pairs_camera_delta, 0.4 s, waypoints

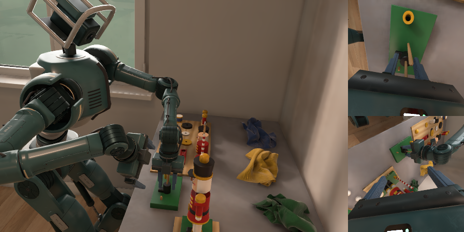R -82 147 933, 29 43 85, 21 -90 38, 110. L -25 255 1174, -5 91 42, 99 11 -13, 39. Base. Camera 1501, 5 -91 -41

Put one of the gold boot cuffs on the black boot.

R: position x=+0 y=+0 z=+0 rotation rx=-0.7 ry=-0.3 rz=+0.0 | L: position x=+10 y=-29 z=+42 rotation rx=-0.5 ry=-0.5 rz=-0.3 | base forward=+1 left=+0 turn_left=+0.0
